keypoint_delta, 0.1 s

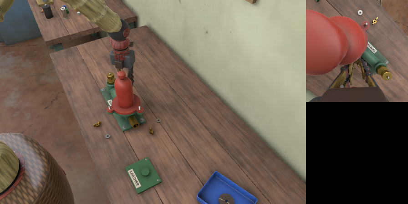R -145 773 852, 0 100 0, -96 0 29, 20. Camera 902, -3 72 69, 100 3 0

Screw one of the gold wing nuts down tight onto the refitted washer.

R499486501496499501504500497
